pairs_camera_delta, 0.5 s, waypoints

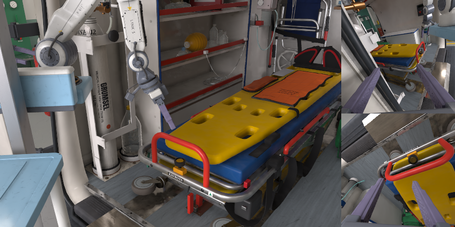R -3 30 1061, 42 82 38, -23 -31 92, 62. L -615 -244 1318, 97 24 1, -13 57 -81, 80. Camera 985, -2 -92 -39

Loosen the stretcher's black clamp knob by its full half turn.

R: position x=+4 y=+102 z=+62 rotation rx=+4.3 ry=-36.1 rz=-16.2 grip=-2 | L: position x=+0 y=+0 z=+0
